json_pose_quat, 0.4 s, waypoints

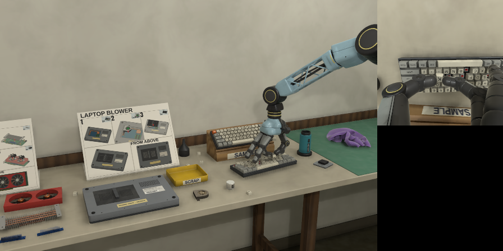R 735 -506 53, -2 6 -100, 73 68 3, 10, tips 0 -19 158, 30 113 166, 0 14 160, -30 114 166. Base. Camera 534 1180 744, 32 -90 -31, -94 -33 -2
{"arm": {"position": [0.735, -0.506, 0.053], "rotation": [0.020, -0.399, -0.916, -0.024], "gripper": 0.010, "thumb": [0.000, -0.019, 0.158], "index": [0.030, 0.113, 0.166], "middle": [0.000, 0.014, 0.160], "ring": [-0.030, 0.114, 0.166]}, "base": [0.000, 0.000, 0.000]}

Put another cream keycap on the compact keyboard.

{"arm": {"position": [0.747, -0.507, 0.049], "rotation": [0.026, -0.375, -0.926, -0.037], "gripper": 0.000, "thumb": [0.000, -0.017, 0.158], "middle": [0.000, 0.012, 0.159]}}
